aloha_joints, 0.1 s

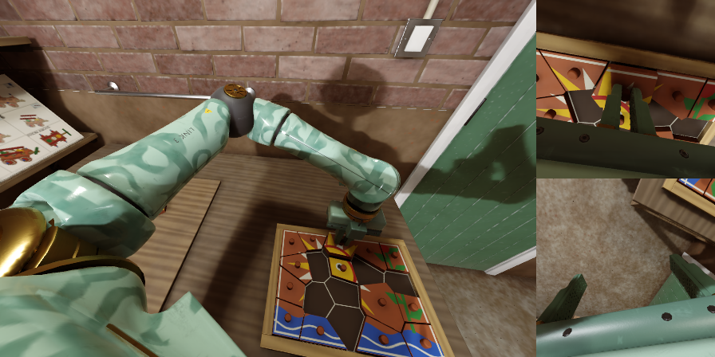R joints 102 78 -73 122 -128 131 -158, 402 -364 1000, 1 1 -100, 42 91 1, 110. L joints 110 16 -110 97 120 -84 -52, 482 40 855, 0 0 -100, 42 -91 0, 12. Torso joints 246. Base. Head 37 42. Camera 173 50 1287, 59 45 -67, 60 -80 0
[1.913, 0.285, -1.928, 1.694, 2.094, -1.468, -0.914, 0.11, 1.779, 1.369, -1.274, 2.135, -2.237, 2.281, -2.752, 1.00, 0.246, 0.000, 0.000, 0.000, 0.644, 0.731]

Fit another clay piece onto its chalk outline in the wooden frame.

[1.904, 0.285, -1.931, 1.696, 2.082, -1.462, -0.912, 0.00, 1.779, 1.369, -1.274, 2.136, -2.237, 2.281, -2.752, 1.00, 0.246, 0.000, 0.000, 0.000, 0.644, 0.731]
